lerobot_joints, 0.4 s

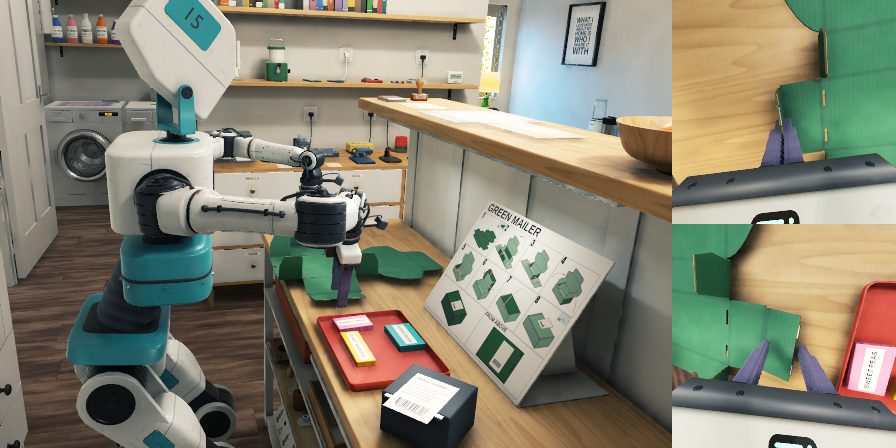R joints 94 34 -101 105 97 -66 69, 437 -57 825, 0 28 -96, 0 -96 -28, 54. L joints 85 67 -89 104 -92 87 -143, 439 354 818, 0 0 -100, 0 -100 0, 2. Torso joints 279. Base. Camera 131 -1316 1400, 22 93 -29, 98 -22 3
{"right_j1.pos": 94.0, "right_j2.pos": 34.5, "right_j3.pos": -100.6, "right_j4.pos": 105.0, "right_j5.pos": 96.9, "right_j6.pos": -65.9, "right_j7.pos": 68.6, "right_grip.pos": 42, "left_j1.pos": 85.4, "left_j2.pos": 67.4, "left_j3.pos": -89.2, "left_j4.pos": 104.4, "left_j5.pos": -92.4, "left_j6.pos": 86.8, "left_j7.pos": -143.2, "left_grip.pos": 2, "t1.pos": 279.5, "forward.pos": 0.0, "left.pos": 0.0, "turn_left.pos": 0.0}

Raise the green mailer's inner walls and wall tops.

{"right_j1.pos": 94.0, "right_j2.pos": 33.9, "right_j3.pos": -98.6, "right_j4.pos": 104.9, "right_j5.pos": 98.0, "right_j6.pos": -65.3, "right_j7.pos": 69.0, "right_grip.pos": 42, "left_j1.pos": 85.3, "left_j2.pos": 67.3, "left_j3.pos": -89.4, "left_j4.pos": 104.3, "left_j5.pos": -92.6, "left_j6.pos": 86.9, "left_j7.pos": -143.2, "left_grip.pos": 0, "t1.pos": 279.4, "forward.pos": 0.0, "left.pos": 0.0, "turn_left.pos": 0.0}
